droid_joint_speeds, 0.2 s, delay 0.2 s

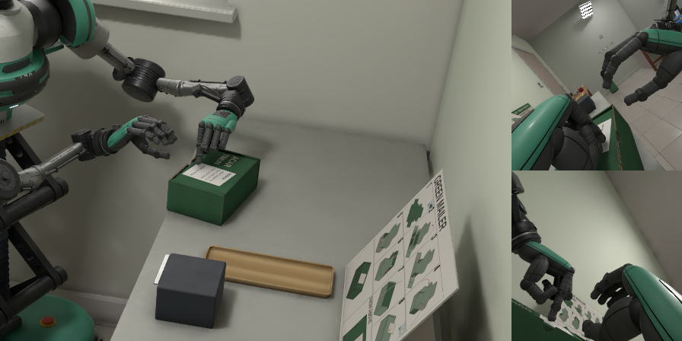R joints 51 10 -95 102 108 93 -89, 448 115 121, 97 6 -24, 24 1 97, 31, tips 15 24 124, 21 70 126, 4 70 126, -13 71 122, -28 72 110. L joints 36 40 -16 90 109 -77 -66, 511 162 89, 6 -53 -85, -13 84 -53, 0, tips 21 -44 80, 17 -47 124, 6 -43 74, -10 -40 66, -22 -38 60. Torso joints 221. Base. Camera 1374 -1396 975, -37 81 -45, 88 47 11

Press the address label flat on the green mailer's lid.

[0.00, 0.00, 0.00, 0.00, 0.00, 0.00, 0.00, 0.67, 0.000, 0.000, 0.000, 0.000, 0.000, 0.000, 0.000, 0.000, 0.000, 0.000, 0.000, 0.000, 0.000, 0.000, 0.000, -0.01, 0.00, 0.00, -0.01, 0.00, 0.00, -0.01, 1.00, 0.000, 0.000, 0.000, 0.000, 0.000, 0.000, 0.000, 0.000, 0.000, 0.000, 0.000, 0.000, 0.000, 0.000, 0.000, 0.000, 0.000, 0.000, 0.00]
